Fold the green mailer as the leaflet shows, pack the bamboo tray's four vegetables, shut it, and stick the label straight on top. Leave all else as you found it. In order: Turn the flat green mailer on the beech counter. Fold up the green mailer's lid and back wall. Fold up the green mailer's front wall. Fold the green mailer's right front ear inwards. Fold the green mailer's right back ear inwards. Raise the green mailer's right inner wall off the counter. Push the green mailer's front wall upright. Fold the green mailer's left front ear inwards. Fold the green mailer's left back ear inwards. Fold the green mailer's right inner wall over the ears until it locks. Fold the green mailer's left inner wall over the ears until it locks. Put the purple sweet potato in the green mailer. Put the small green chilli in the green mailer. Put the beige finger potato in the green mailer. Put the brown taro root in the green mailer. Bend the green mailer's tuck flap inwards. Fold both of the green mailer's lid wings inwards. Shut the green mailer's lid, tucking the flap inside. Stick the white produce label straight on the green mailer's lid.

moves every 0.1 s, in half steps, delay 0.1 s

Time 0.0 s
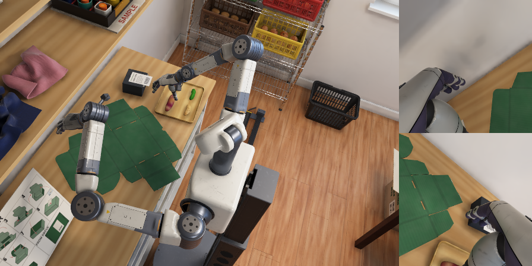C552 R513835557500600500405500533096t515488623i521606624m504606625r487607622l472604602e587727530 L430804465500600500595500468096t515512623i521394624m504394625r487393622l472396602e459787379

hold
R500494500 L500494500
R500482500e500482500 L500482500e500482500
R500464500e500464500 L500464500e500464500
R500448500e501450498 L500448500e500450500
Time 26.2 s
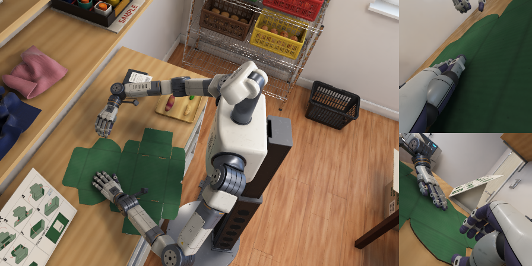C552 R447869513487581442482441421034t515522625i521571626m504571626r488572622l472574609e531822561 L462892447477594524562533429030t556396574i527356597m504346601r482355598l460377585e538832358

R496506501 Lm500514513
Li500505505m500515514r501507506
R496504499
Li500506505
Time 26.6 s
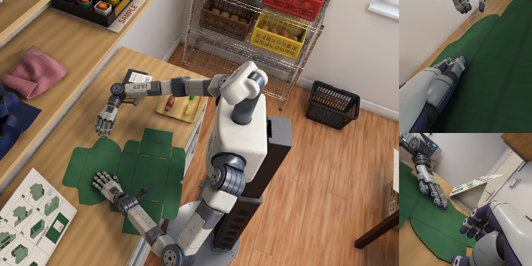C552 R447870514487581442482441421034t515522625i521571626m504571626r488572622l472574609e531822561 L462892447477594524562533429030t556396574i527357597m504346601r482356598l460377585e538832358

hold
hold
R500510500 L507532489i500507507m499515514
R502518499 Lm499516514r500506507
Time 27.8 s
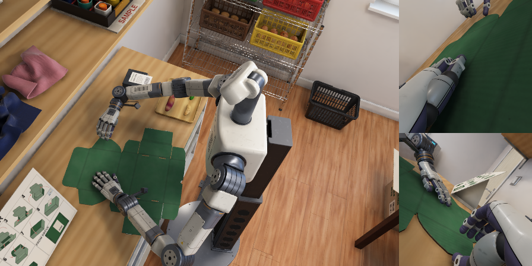C552 R449874513486581443480441422032t515524624i521571626m504571626r488572622l472574609e532823561 L462892447477594524562533429029t556396574i527357597m504347601r482356598l460377585e538832358

R495502488 Li499506507
R495502482 Li500505506
R496502478 Lr500505505
R495500482t501498501
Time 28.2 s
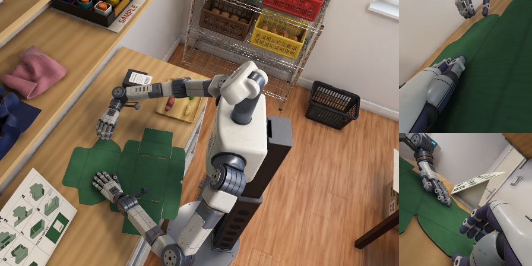C552 R449873511486581443480441422034t515522624i521571626m504571626r488572622l472574609e532824561 L462892447477594524562533429030t556396574i527356597m504346601r482355598l460377585e538832358

R495500488 Li500507507
R496496491t501501500
R496490491 Lr501505505
R496480491t502504500 Li500505505
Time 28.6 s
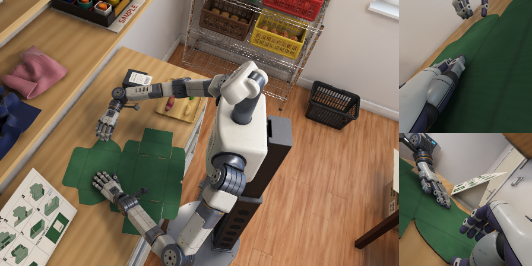C552 R448872509486581443480442421039t514517625i521571626m504571626r488572622l472574609e533823561 L462892447477594524562533429030t556396574i527357597m504346601r482355598l460377585e538832358

R495468486t502506499
R495464482t503509499
R495462474t503511499 Lm500517516
R494464467t503513499
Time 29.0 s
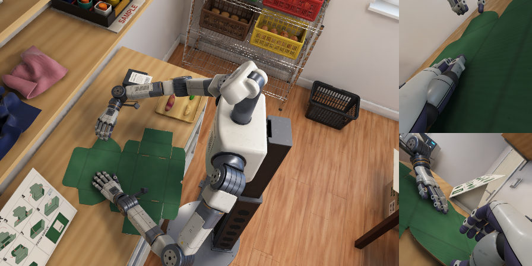C552 R448866508486581444480442421042t514514625i521571626m504571626r488572622l472574609e534822564 L462892447477594524562533429030t556396574i527357597m504346601r482355598l460377585e538832358

R492468459t504515498
R495470465t504516498
R496466491500500500500t504517498e504484518 L506532493
R503466526505504497500t504514498 Lr501504504
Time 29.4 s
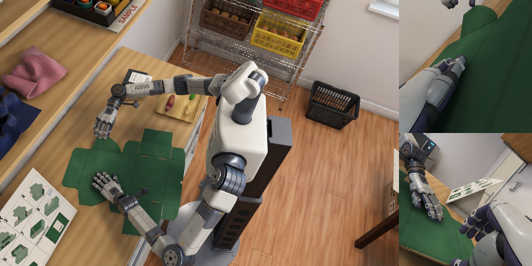C552 R448859502486582444480442421032t516524624i521571626m504571626r488572622l472574609e534821566 L462892447477594525563534430030t556396574i526357597m504346602r482356598l460377585e538832357

R511474561514516493500t500499501 Lm500518516
R523492575522522489500t498493501
R525502575526526488500t498491502
R524504573526526488500
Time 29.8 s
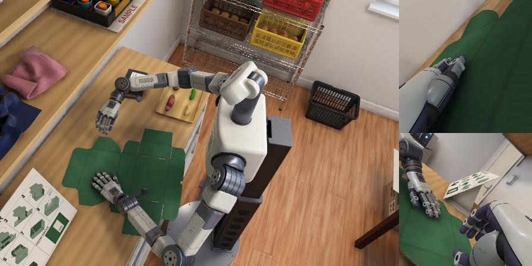C552 R451855514484588455470452418030t516526624i521571626m504571626r488572622l472574609e541814577 L462892447477594525563534430029t556396574i526357597m504347602r482356598l460377585e538832357

R523506568528526489500t499497500 Lr502504504
R518506557523522490500e534454544
R509504536
Li501504504r502504505
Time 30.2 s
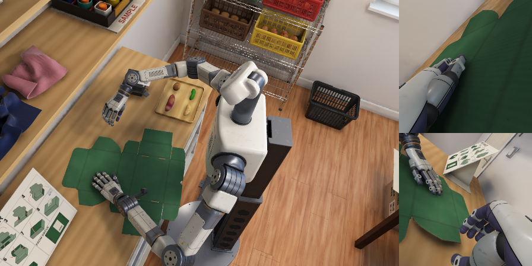C552 R456856527484595473453469417034t515522624i521571626m504571626r488572622l472574609e548806586 L462892447477594525563534430029t556396574i526357597m504347602r482356598l460377585e538833357

Lm501518516r502503504
Lr502504505
Lr501504504
Rt509505501i500509500m500503501
